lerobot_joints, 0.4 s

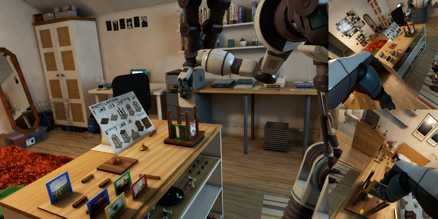R joints -5 59 34 88 101 -97 -76, 421 -668 263, 3 9 -100, 41 91 10, 0, tips 21 48 152, 33 64 154, 9 66 153. L joints 90 127 -56 135 132 -72 -32, 246 454 572, 0 0 -100, -71 70 0, 119, tips 22 14 152, 30 -130 154, 6 -130 154. Torso joints 558. Base. Camera 294 758 568, 17 -95 -25, -98 -16 -8
{"right_j1.pos": -4.5, "right_j2.pos": 59.4, "right_j3.pos": 33.6, "right_j4.pos": 87.9, "right_j5.pos": 101.4, "right_j6.pos": -97.3, "right_j7.pos": -75.8, "right_grip.pos": 0, "right_thumb_x.pos": 20.9, "right_thumb_y.pos": 48.4, "right_thumb_z.pos": 152.4, "right_index_x.pos": 33.4, "right_index_y.pos": 64.5, "right_index_z.pos": 154.3, "right_middle_x.pos": 8.6, "right_middle_y.pos": 66.2, "right_middle_z.pos": 153.2, "left_j1.pos": 89.7, "left_j2.pos": 126.8, "left_j3.pos": -55.9, "left_j4.pos": 135.1, "left_j5.pos": 132.4, "left_j6.pos": -72.3, "left_j7.pos": -32.5, "left_grip.pos": 100, "left_thumb_x.pos": 21.5, "left_thumb_y.pos": 13.7, "left_thumb_z.pos": 151.9, "left_index_x.pos": 29.9, "left_index_y.pos": -129.6, "left_index_z.pos": 153.6, "left_middle_x.pos": 5.8, "left_middle_y.pos": -130.2, "left_middle_z.pos": 154.5, "t1.pos": 557.9, "forward.pos": 0.0, "left.pos": 0.0, "turn_left.pos": 0.0}

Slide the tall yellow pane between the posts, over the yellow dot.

{"right_j1.pos": -4.8, "right_j2.pos": 57.8, "right_j3.pos": 32.6, "right_j4.pos": 87.3, "right_j5.pos": 99.8, "right_j6.pos": -95.8, "right_j7.pos": -78.1, "right_grip.pos": 0, "right_thumb_x.pos": 23.5, "right_thumb_y.pos": 69.3, "right_thumb_z.pos": 144.5, "right_index_x.pos": 30.7, "right_index_y.pos": 53.1, "right_index_z.pos": 149.4, "right_middle_x.pos": 7.8, "right_middle_y.pos": 58.4, "right_middle_z.pos": 149.1, "left_j1.pos": 89.7, "left_j2.pos": 126.8, "left_j3.pos": -55.9, "left_j4.pos": 135.1, "left_j5.pos": 132.5, "left_j6.pos": -72.3, "left_j7.pos": -32.5, "left_grip.pos": 100, "left_thumb_x.pos": 21.5, "left_thumb_y.pos": 13.7, "left_thumb_z.pos": 151.9, "left_index_x.pos": 29.9, "left_index_y.pos": -129.6, "left_index_z.pos": 153.6, "left_middle_x.pos": 5.8, "left_middle_y.pos": -130.1, "left_middle_z.pos": 154.5, "t1.pos": 557.8, "forward.pos": 0.1, "left.pos": 0.0, "turn_left.pos": 0.0}
